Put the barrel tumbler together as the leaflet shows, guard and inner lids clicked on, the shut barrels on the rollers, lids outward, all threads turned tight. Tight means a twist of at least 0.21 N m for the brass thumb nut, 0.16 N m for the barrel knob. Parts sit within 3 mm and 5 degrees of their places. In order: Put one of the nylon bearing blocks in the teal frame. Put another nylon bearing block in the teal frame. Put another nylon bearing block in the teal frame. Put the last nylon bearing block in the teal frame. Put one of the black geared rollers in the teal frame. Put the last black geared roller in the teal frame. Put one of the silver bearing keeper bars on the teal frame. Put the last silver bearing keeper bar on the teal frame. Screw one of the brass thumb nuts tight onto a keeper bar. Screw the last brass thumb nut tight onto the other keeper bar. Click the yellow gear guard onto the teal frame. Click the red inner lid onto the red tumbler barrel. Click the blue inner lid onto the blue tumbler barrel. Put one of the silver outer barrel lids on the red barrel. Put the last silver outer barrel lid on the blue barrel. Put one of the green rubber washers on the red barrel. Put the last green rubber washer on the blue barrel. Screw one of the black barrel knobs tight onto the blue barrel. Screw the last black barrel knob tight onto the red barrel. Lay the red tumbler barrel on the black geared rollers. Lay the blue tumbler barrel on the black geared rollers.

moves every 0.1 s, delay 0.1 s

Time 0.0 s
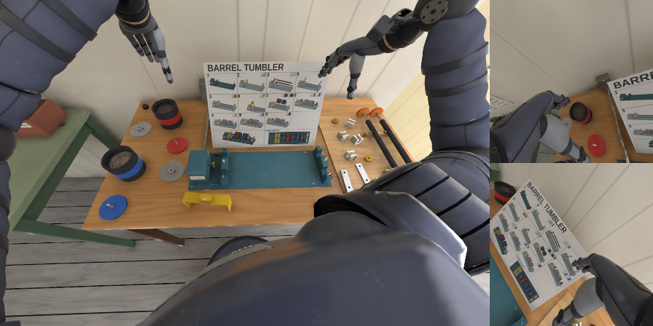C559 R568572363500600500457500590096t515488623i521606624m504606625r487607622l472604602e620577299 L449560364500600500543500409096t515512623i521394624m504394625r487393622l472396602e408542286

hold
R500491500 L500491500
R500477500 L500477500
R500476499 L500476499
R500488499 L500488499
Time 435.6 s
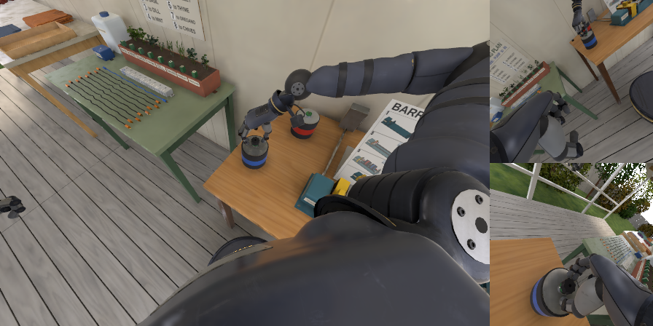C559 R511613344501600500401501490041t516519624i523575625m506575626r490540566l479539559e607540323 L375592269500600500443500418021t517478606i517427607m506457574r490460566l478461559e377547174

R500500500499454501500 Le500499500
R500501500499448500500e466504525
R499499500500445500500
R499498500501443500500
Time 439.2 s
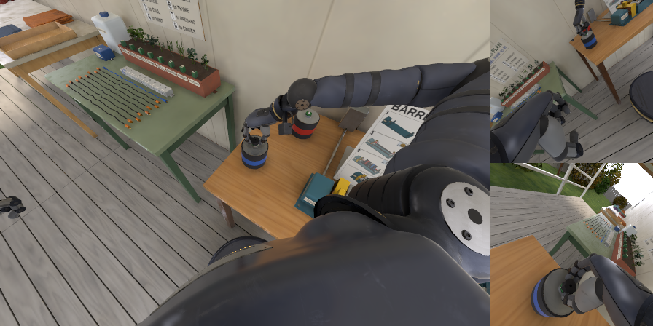C559 R511612344500600499407500537021t515528624i524565625m506564625r490541557l479540552e610546320 L375592269500600500443500418021t517478606i517427607m506457574r490460566l478461559e377547175

R499500501500539499500
R499501502500542500500
R500501502501547500500
R500501502501551499500
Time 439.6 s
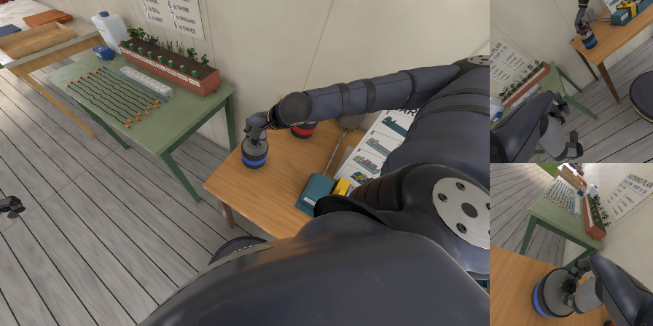C559 R511612344499600499445501584021t514528624i524565625m505564625r490542556l478541551e606548324 L375592269500600500443500418021t517478606i517427607m506457574r490460566l478461559e377547175

R500501502500555499500
R500501502500557499500
R500501502500558498500e439500528 Le500500499
R500501502499558498500
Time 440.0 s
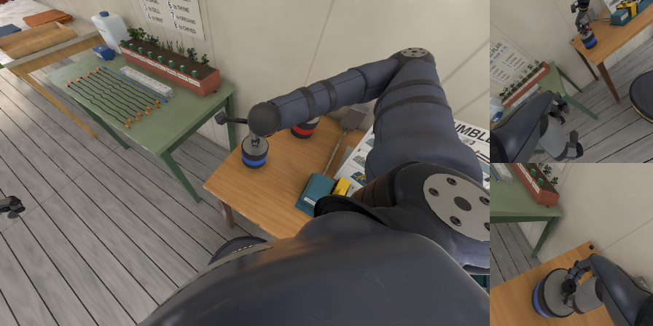C559 R512613344498600500524501597021t514528624i524564625m505564625r490542556l478541551e586551338 L375592269500600500443500418021t517478606i517427607m506457574r490460566l478461559e377547175

R501501502499557498500
R501501501500544498500
R501500501500522498500e471444503
Le500499501
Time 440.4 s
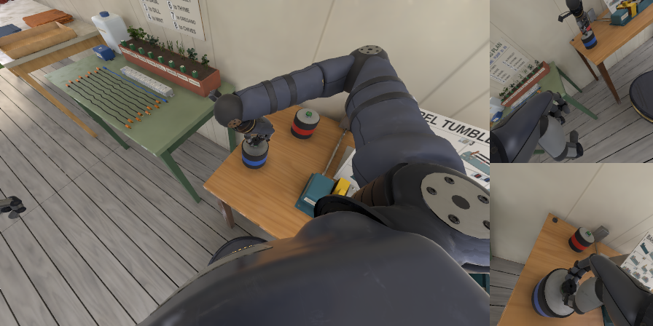C559 R511613344499600500581500558021t513528624i524564625m505564625r490542556l478541551e568552344 L375592269500600500443500418021t517478606i517427607m506457574r490460566l478461559e377547174

hold
hold
hold
Rt502510498i499496499m500496499
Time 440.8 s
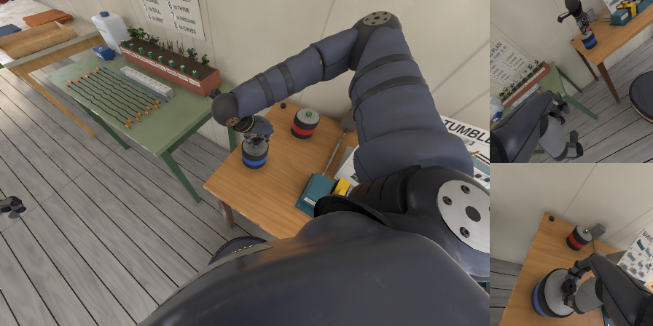C559 R512613344500600500583500556021t513528624i524564625m505564625r490542556l478541551e564539344 L375592269500600500443500418021t517478606i517427607m506457574r490460566l478461559e377547175

Rt500501500i500501500m500501500e498494499
Rt500499500i500502500m500502500e497490499
R501500501500496500500t500498500i500503500m500503500
R501501501500476500500t501497500i500504500m500504500e510490497
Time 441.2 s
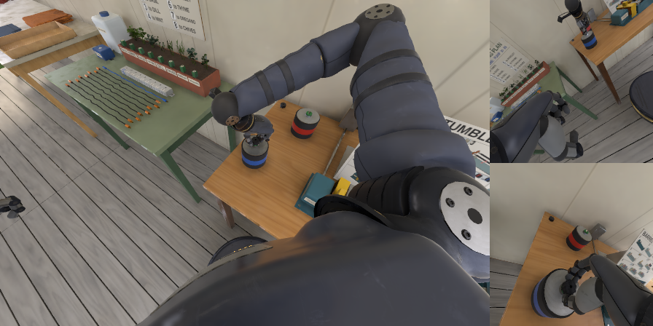C559 R512613344500600500582500557026t513525625i524566625m505566625r490542556l478541551e563537344 L375592269500600500443500418021t517478606i517427607m506457574r490460566l478461559e377547175

R501501501499455500500t501493499i500508500m500508500r500499502l500499501
R501500500500445500500t501493499r500497503l501498505
R501499499500443500500t501495499m501505500r500499506l500499504
R501499499500443500500t501499500r500499504l500499503
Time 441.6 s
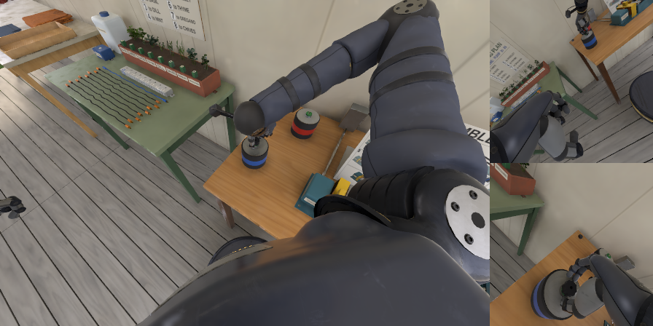C559 R512613344500600499529501596040t514518624i524573625m505574625r490540559l479540554e573534341 L375592269500600500443500418021t517478606i517427607m506457574r490460566l478461559e377547174

R500500500500444500500r500500503l500500502e561505472
R500500499500447501500r500500502
R500499499500450501500r500500502l501500502e546506470
R500499500500456501500r500500502 Le500499500
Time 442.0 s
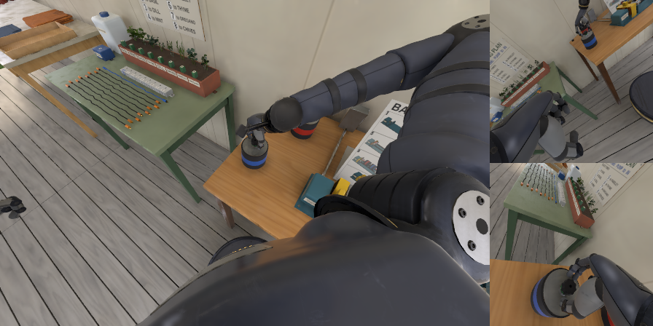C559 R511613344501600499450501587041t515518624i524574625m506575625r490540563l478540556e597536330 L375593269500600500443500418021t517478606i517427607m506457574r490460566l478461559e377547174

R500500501500463501500r500500502l500500502
R499501500500466501500r500500502l500500502e510496489
R499499501500468501500
R500499501500471501500e501499498
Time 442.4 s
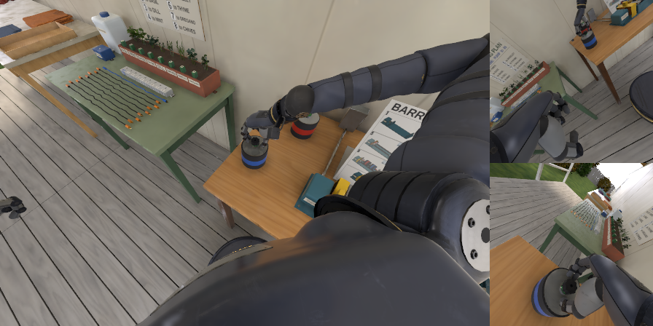C559 R511613344501600500411501546041t515518624i524574625m506575625r490540565l479539559e606535322 L375592269500600500443500418021t517478606i517427607m506457574r490460566l478461559e377547174

R500499501500472500500e502509500
R501500500500472500500e501516503 Le501498501
R500500500500471500500e499518505
R500500500500466500500e494520509
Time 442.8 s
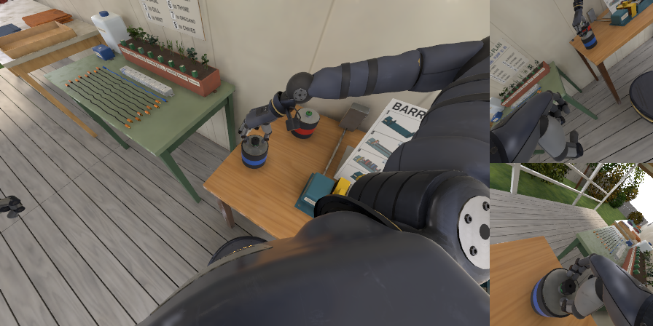C559 R511613344501600500400501506041t515518624i524574625m506575625r490540566l479539559e607538322 L375592269500600500443500418021t517478606i517427607m506457574r490460566l478461559e377548174

R500500499500460501500e488522513
R500500499500456501500
R500501499500450500500
R500500500500445500500
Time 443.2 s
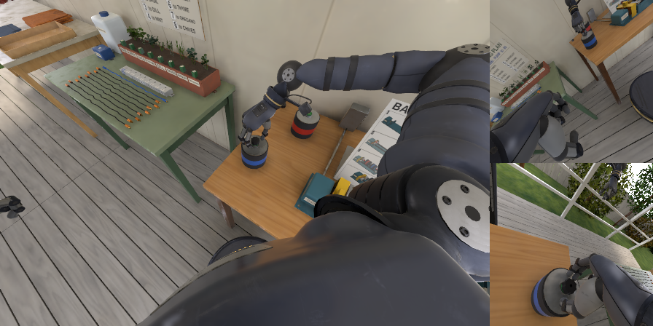C559 R511613344500600500415500447041t515518624i524574625m506575625r490540566l479539559e602545328 L375592269500600500443500418021t517478606i517427607m506457574r490460566l478461559e377547174

R500500500500443500500
R500500500500443499500
R500500500500443499500e453497520
R500500500500452499500
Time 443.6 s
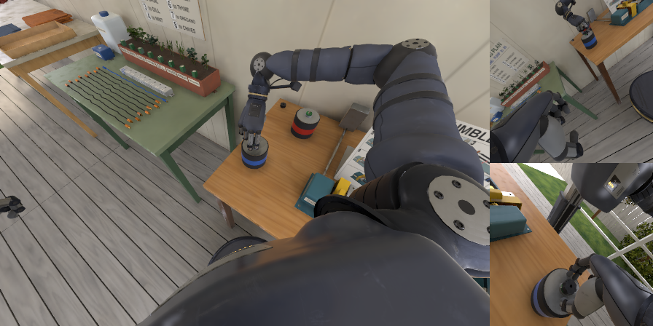C559 R511612344499600500485500401041t515518624i524574625m506575625r490540566l479539559e584547339 L375592269500600500443500418021t517478606i517427607m506457574r490460566l478461559e377547174

R501500500501474499500
Re492493502
hold
hold
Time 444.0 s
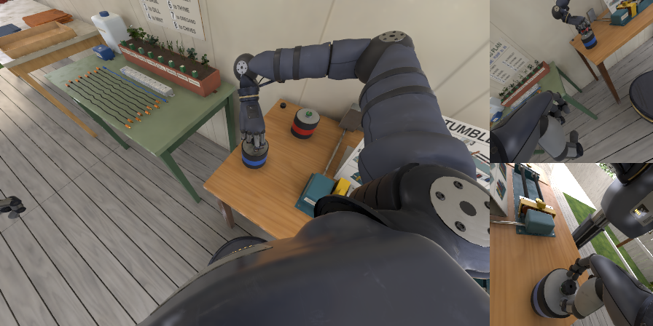C559 R512613344500600500518500402041t515518624i524574625m506575625r490540566l479539559e574545342 L375592269500600500443500418021t517478606i517427607m506457574r490460566l478461559e377547174

R500500500500500500500
hold
Rt500505501i500496501m500495500
R500499500
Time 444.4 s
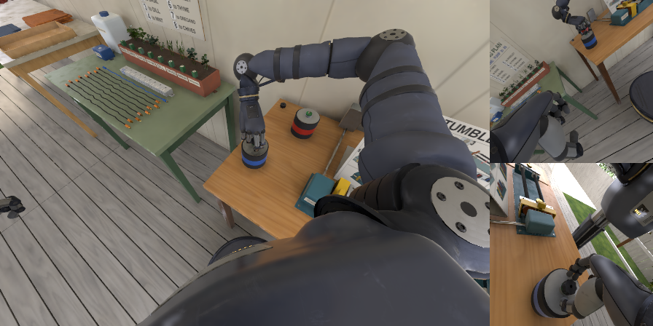C559 R512612344500600500519500402041t515518624i524574625m506575625r490540566l479539559e574545342 L375592269500600500443500418021t517478606i517427607m506457574r490460566l478461559e377547174

R500497500t500505500i500495500m500495500
R500496500500501500500t500506500i500493500m500495500
Rt500506500i500493500m500495500
Rt500505500i500494500m500494500
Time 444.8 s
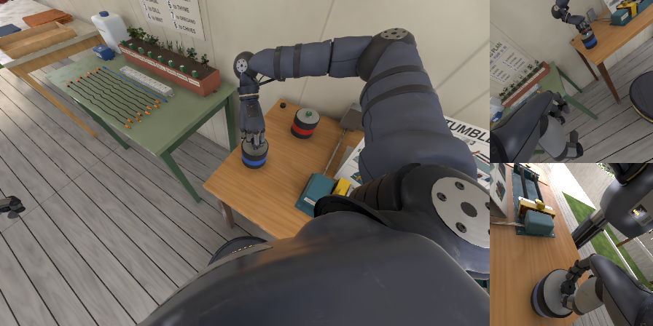C559 R512611344500600500518500402027t515525625i524567626m506568626r490540566l479539559e574544342 L375592269500600500443500418021t517478606i517427607m506457574r490460566l478461559e377547174

Rt500500499i500493500m500494500
R500501500t501510497i499494498m500496498
R500502501500501500500t502522493i498490496m499492495r500500498l500500498
R500504501t503533488i497486494m499488493r500500497
R500505500500508500500l501500497
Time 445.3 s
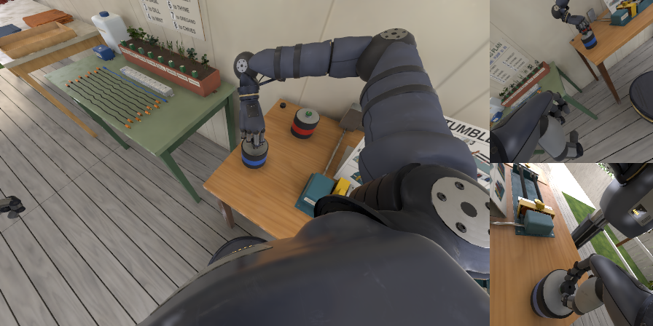C559 R512612344500600500517500401022t515527624i524563626m506565625r490540565l479539559e574545342 L375592269500600500443500418021t517478606i517427607m506457574r490460566l478461559e377547175

R500504500500528500500t503530489r500500497
R500504500500546500500r500500497l501501498e533502488
R499504500500552500500l500500498e540500483
R499504501500553500500m500488496r500500497l500500498e543503479
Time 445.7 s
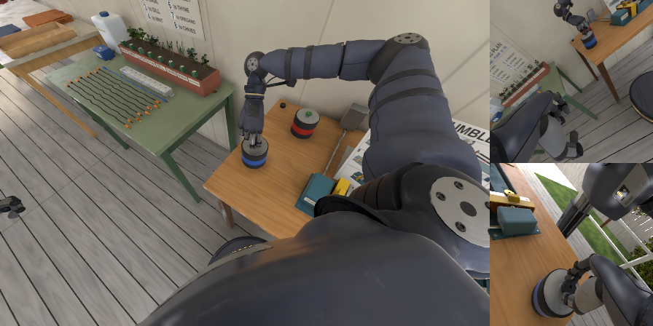C559 R512612344500600500479500402021t514528624i524563625m506564624r491540561l479540556e582545340 L375592269500600500443500418021t517478606i517427607m506457574r490460566l478461559e377547175

R499504501500554500500e542502476
R499504501500552501500i497485495r499501497l500501498e538498475
R500504502500549501500
R500504502500547500500
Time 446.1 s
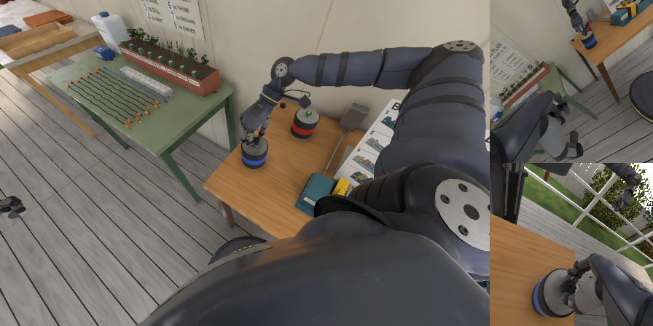C559 R511612344501600500416501446021t514528624i524563625m506564624r490540558l479540553e599545330 L375592269500600500443500418021t517478606i517427607m506457574r490460566l478461559e377547175

R500505502500542500500t504529489r500501499l500501499
R500505502500537501500
R500504502500535500500
R500505502500535500500r500501499l500501499e506507494
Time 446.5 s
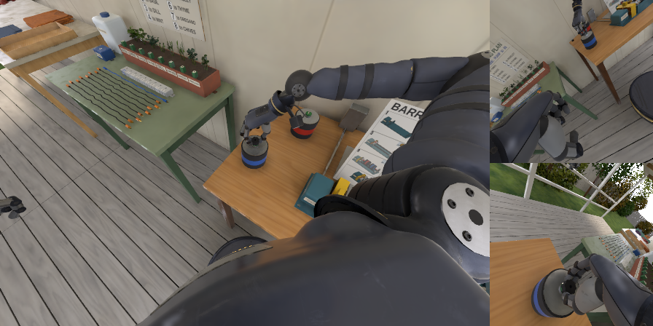C559 R511612344500600500400500506021t515528624i524563625m506564625r490541557l478541552e609545322 L375592269500600500443500418021t517478606i517427607m506457574r490460566l478461559e377547175

R500505502500535500500e503509498 Le500499500
R501504502500536500500
R501505502500538499500
R501505502500541499500
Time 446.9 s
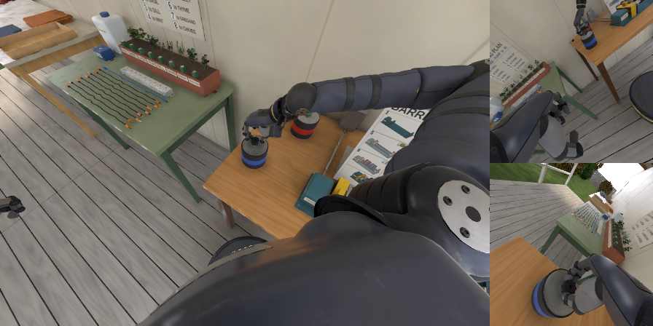C559 R511612344500600500416500555021t514528624i524563625m506564625r490542556l478542551e610547321 L375592269500600500443500418021t517478606i517427607m506457574r490460566l478461559e377547175

R501504503500545500500
R501505503500549500500e460501531
R502505502500550499500e452500533
R502504502500545499500 Le500500500
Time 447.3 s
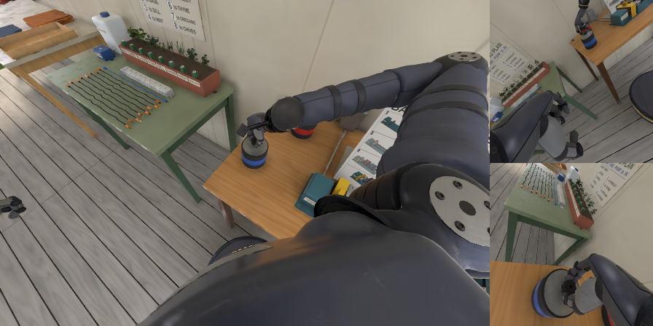C559 R511613344499600500468500595021t514528624i524563625m506564625r490542556l478542551e599548331 L375592269500600500443500418021t517478606i517427607m506457574r490460566l478461559e377547175

R502504502500540499500e458506522
R503505502500538499500t509530489m499486495r500501500e461510518
R504504500499538499500
R504504500499538499500t514530489m499485494
